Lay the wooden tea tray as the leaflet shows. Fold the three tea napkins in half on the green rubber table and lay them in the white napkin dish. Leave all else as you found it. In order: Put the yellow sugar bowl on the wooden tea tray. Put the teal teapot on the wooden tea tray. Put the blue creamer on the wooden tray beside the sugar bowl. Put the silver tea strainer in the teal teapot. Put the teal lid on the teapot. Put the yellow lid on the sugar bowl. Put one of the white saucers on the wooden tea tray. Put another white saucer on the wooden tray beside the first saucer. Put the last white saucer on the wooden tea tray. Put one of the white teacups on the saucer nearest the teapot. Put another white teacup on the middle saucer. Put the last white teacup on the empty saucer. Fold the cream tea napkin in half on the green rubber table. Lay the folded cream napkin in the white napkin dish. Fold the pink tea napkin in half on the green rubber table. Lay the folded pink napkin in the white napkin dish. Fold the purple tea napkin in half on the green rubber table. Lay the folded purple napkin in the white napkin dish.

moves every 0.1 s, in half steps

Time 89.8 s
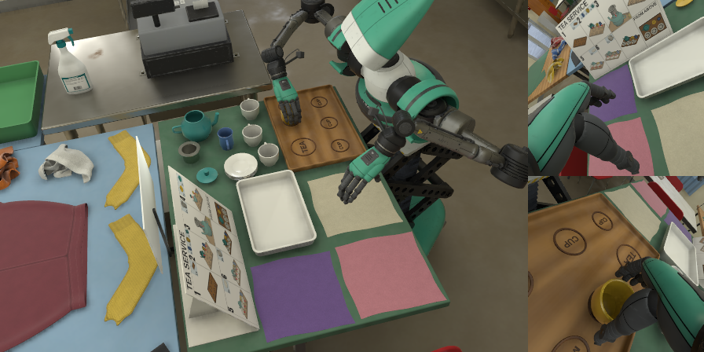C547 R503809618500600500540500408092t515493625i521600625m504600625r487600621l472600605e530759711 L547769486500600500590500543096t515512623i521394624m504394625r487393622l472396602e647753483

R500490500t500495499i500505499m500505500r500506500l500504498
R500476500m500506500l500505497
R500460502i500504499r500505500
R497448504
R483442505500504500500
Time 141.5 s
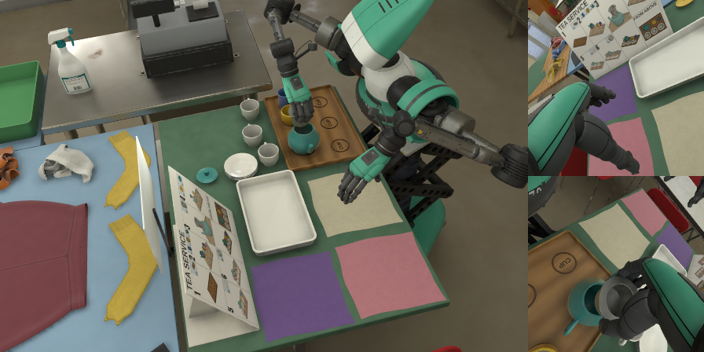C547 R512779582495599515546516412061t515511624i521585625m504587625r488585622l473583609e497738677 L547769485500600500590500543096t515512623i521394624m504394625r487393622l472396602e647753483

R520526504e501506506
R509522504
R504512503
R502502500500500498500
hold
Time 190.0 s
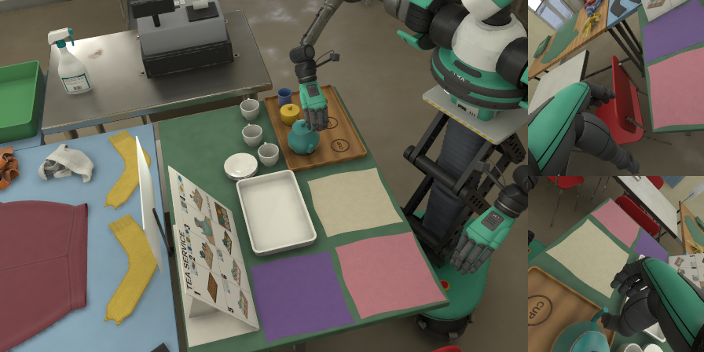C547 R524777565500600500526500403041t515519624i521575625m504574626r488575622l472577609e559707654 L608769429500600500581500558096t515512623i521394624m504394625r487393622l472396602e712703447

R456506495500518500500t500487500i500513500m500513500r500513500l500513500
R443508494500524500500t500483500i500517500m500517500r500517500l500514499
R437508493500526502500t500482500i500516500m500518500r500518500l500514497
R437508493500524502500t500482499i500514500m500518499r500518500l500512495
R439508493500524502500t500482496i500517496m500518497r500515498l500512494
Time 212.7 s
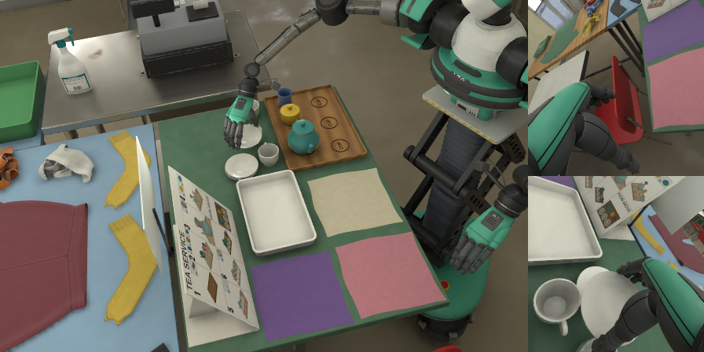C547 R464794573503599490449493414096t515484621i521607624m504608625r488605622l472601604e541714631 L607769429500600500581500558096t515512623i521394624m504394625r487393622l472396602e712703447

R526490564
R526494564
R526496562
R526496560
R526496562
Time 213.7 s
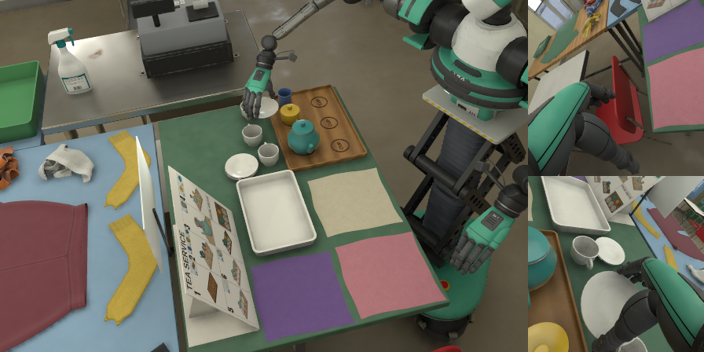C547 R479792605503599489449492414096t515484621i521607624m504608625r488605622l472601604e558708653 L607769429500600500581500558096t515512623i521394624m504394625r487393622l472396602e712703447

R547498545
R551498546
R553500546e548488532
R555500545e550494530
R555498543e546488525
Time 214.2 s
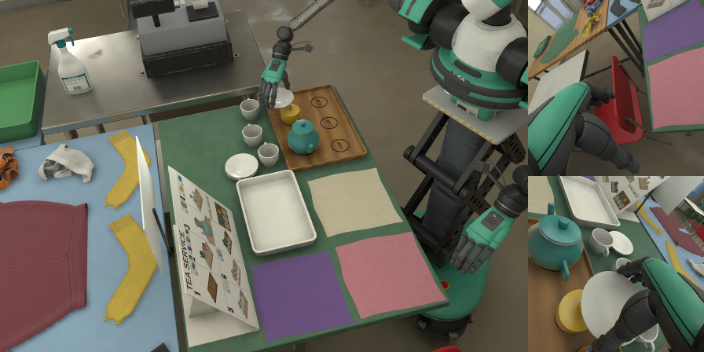C547 R494792619503599489449492414096t515484621i521607624m504608625r488605622l472601604e570704661 L608769429500600500581500558096t515512623i521394624m504394625r487393622l472396602e712703447

R555498543e548484522
R553502544502500498500
R552500540
R553502537
R557506535e557500516
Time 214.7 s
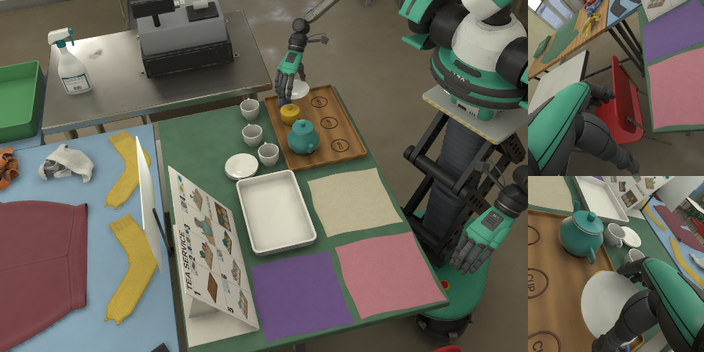C547 R509793630504599490449493414096t515484621i521607624m504608625r488605622l472601604e583700667 L608769429500600500581500558096t515512623i521394624m504394625r487393622l472396602e712703447

R560510532e556504514
R562512529
R561514527
R559518526
R550524522
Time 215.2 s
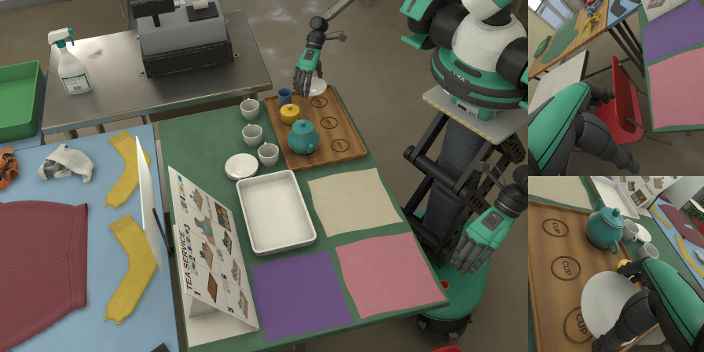C547 R525797637504599490449493414096t515484621i521607624m504608625r488605622l472601604e598700669 L608769429500600500581500558096t515512623i521394624m504394625r487393622l472396602e712703447

R539532518
R525540513e511526502
R517546511e513536501
R511542506
R509534504
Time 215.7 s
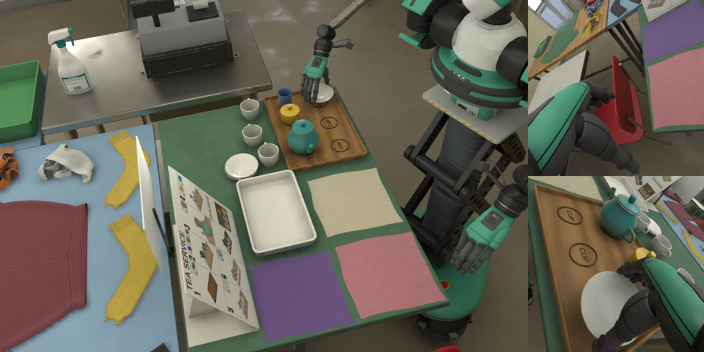C547 R531807640504599489449493414096t515484621i521607624m504608625r488605622l472601604e601707670 L608769429500600500581500558096t515512623i521394624m504394625r487393622l472396602e712703447

R507524503
R504516501
hold
hold
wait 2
R500500500
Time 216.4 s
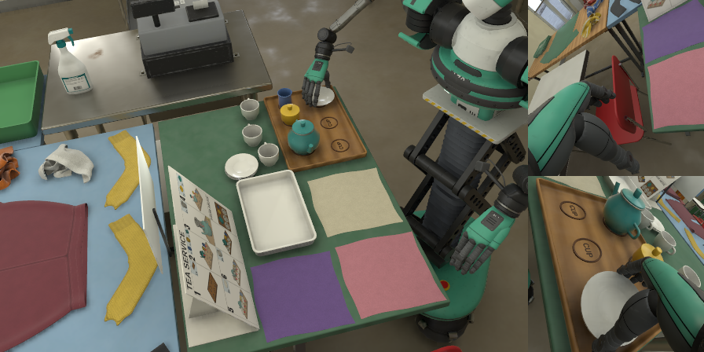C547 R532811640504599489449493414096t515484621i521607624m504608625r488605622l472601604e601710670 L608769429500600500581500558096t515512623i521394624m504394625r487393622l472396602e712703447

R500502500
R498504500
R498506498
R500508498
R500508500
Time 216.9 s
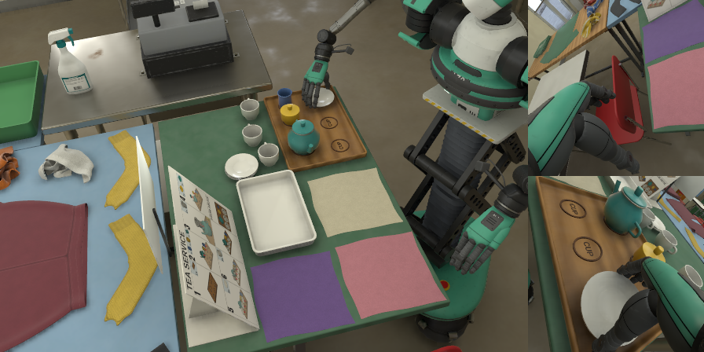C547 R532813640504599489449493414096t515484621i521607624m504608625r488605622l472601604e600711670 L608769429500600500581500558096t515512623i521394624m504394625r487393622l472396602e712703447

R500506500
R500506500
R500506500
R500506500
R500506500
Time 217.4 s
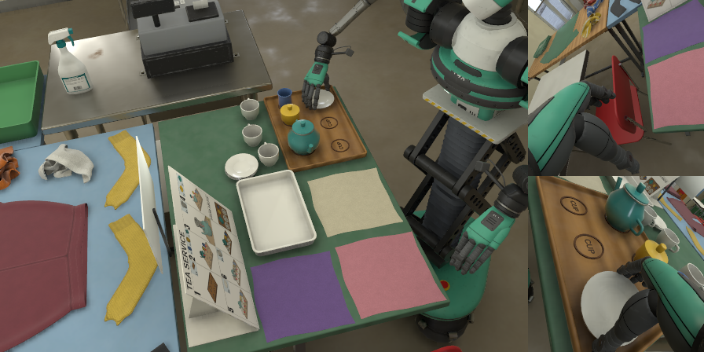C547 R532815640504599489449493414096t515484621i521607624m504608625r488605622l472601604e599712669 L608769429500600500581500558096t515512623i521394624m504394625r487393622l472396602e712703447

R500508500e506514499
R500508500e508520498
R500498500e498496500
Re494484501
hold
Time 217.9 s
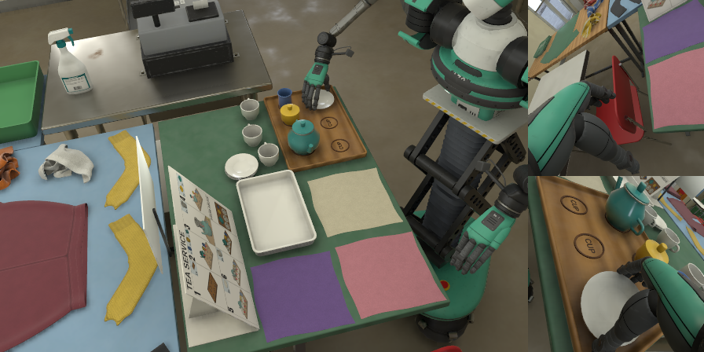C547 R532816640504599489449493414096t515484621i521607624m504608625r488605622l472601604e599713669 L608768429500600500581500558096t515512623i521394624m504394625r487393622l472396602e712703447

hold
hold
hold
Rt499503501i500498501m500497501r500498501l501499501
Rt500501500i500499500m500499500r500499500l500500501
Rt500499500i500501500m500501500r500501500l500501499
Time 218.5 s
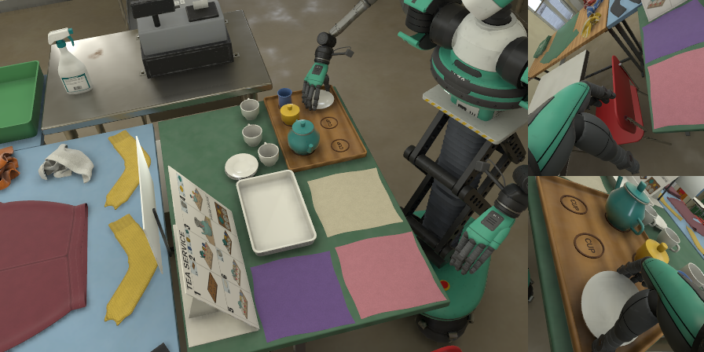C547 R532816640504599489449493414096t515483621i521607624m504608625r488605622l472601604e599713669 L608769429500600500581500558096t515512623i521394624m504394625r487393622l472396602e712703447

Rt500498499i500502499m500502499r500502499l500502498
Rt500498498i500506497m500503498r500503499l500504498
Rt500498498i500508496m500503498r500503499
Rt500496497i500511492m500508494r500509495l499509494
Rt496496498i500509494m500507495r500509495l500507495
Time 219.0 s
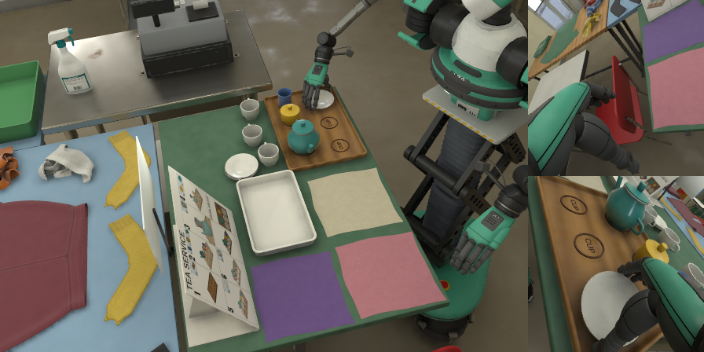C547 R532816640504599489449493414096t516479618i521612621m504612622r487610620l472604602e599713669 L608769429500600500581500558096t515512623i521394624m504394625r487393622l472396602e712703447

Rt500497499r500508495
Rl500505496
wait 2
Rl500504497
hold
Ri500499500
Rl499504497
hold
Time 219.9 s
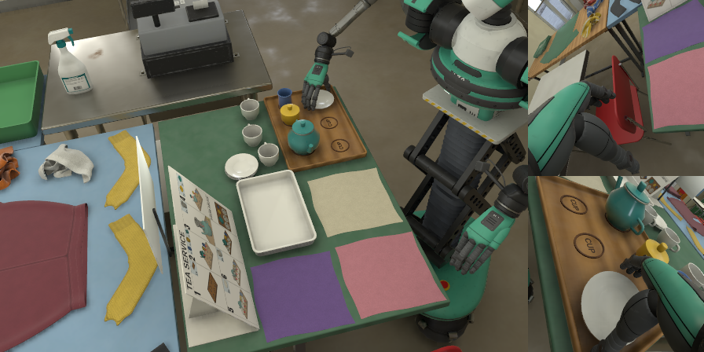C547 R532816640504599489449493414096t516477617i521616617m503618618r487618615l473610599e599713669 L608769429500600500581500558096t515512623i521394624m504394625r487393622l472396602e712703447

R500498500l499504497
R500492500l499504497
R500484500
R500476500
R500470498
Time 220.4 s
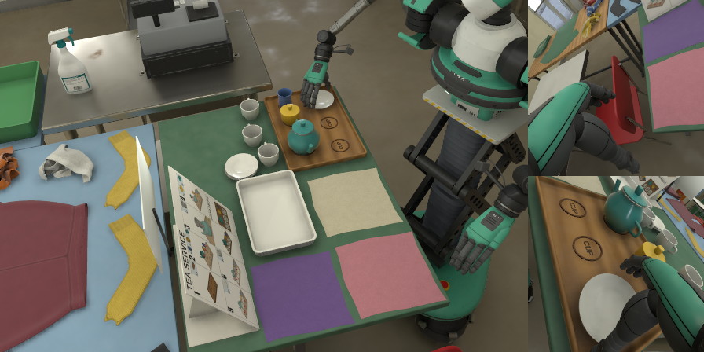C547 R532813640504599490449493414096t516477617i521616617m503618618r487618615l472614595e600711670 L608769429500600500581500558096t515512623i521394624m504394625r487393622l472396602e712703447

R498464498
R493458497
R491452496
R490450494
R493458495
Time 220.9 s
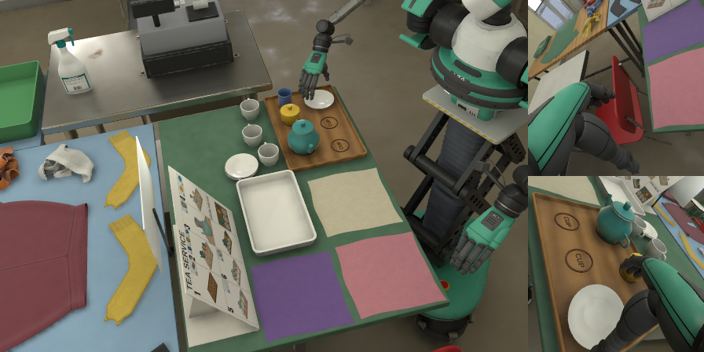C547 R530801639504599490449493414096t516477617i521616617m504618618r487618615l472615595e603704670 L608769429500600500581500558096t515512623i521394624m504394625r487393622l472396602e712703447

R495472497
R498486498
hold
hold
R482494494t499499499i500502499m500501499r500501499l500501499
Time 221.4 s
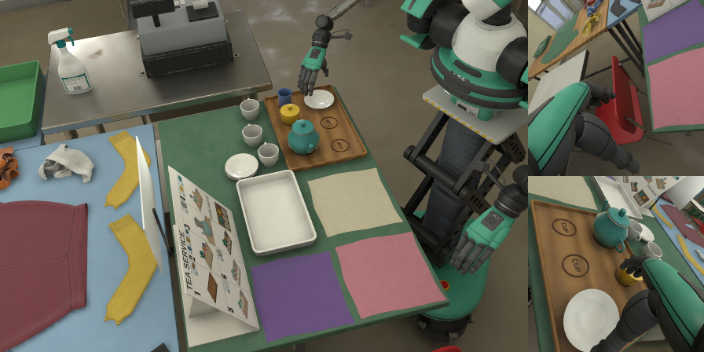C547 R529797639504599490449493414096t516477617i521616617m504618618r487618615l472615595e604702670 L608769429500600500581500558096t515512623i521394624m504394625r487393622l472396602e712703447

R464488485t497497498i500504498m500503498r500504497l500503497
R443484476
R430480470t498497498
R423476466t502499498
R422478464t502499499
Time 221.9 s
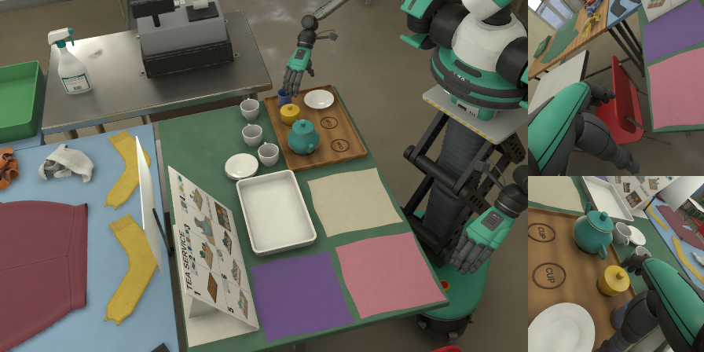C547 R514792632505599490449493414096t513474615i521620615m503621616r487622612l472616594e592703669 L608769429500600500581500558096t515512623i521394624m504394625r487393622l472396602e712703447

R427484457
R432492450500502502500
R434496443502504502500
R436498440
R434500441502502502500
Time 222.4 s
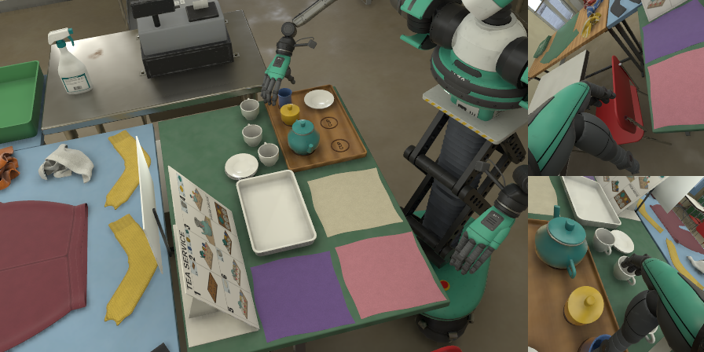C547 R497790620504599490448494415096t515473614i521620615m503621616r487622612l472616593e574705663 L608769429500600500581500558096t515512623i521394624m504394625r487393622l472396602e712703447

R436500440502504502500
R436500440502504502500
R438500440502502502500
R445504434502502502500
R452506429
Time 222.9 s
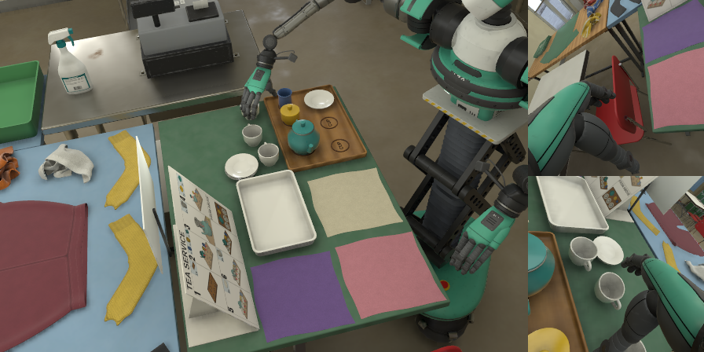C547 R478790602504600493446496416096t515473614i521620615m503621616r487622612l472616593e557708652 L608769429500600500581500558096t515512623i521394624m504394625r487393622l472396602e712703447

R459510425
R467514423
R470516421
R470514419
R468514419
